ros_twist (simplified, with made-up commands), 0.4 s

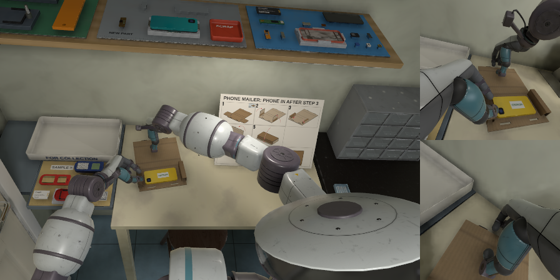R 822 340 6, -15 7 -99, 97 22 -13, 29, tips 24 24 133, 24 92 135, 9 54 93. L 632 376 46, 19 -68 -71, -96 -28 1, 5, tips 24 -39 153, 24 -76 154, 9 -54 91. Base. Camera -101 236 1122, 65 -10 -75, -2 -99 11

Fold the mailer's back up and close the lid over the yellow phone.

right_twist: {linear: {x: -0.019, y: -0.005, z: -0.010}, angular: {x: 0.00, y: 0.00, z: 0.00}}
right_gripper: {position: 0.029}
right_thumb: {thumb_x: 0.000, thumb_y: 0.000, thumb_z: 0.000}
right_index: {index_x: 0.000, index_y: 0.000, index_z: 0.000}
right_middle: {middle_x: 0.000, middle_y: 0.000, middle_z: 0.000}
left_twist: {linear: {x: 0.000, y: 0.000, z: 0.000}, angular: {x: 0.00, y: 0.00, z: 0.00}}
left_gripper: {position: 0.007}
left_thumb: {thumb_x: 0.000, thumb_y: 0.000, thumb_z: 0.000}
left_index: {index_x: 0.000, index_y: 0.000, index_z: 0.000}
left_middle: {middle_x: 0.000, middle_y: 0.000, middle_z: 0.000}
cmd_vel: {linear: {x: 0.000, y: 0.000}, angular: {z: 0.000}}
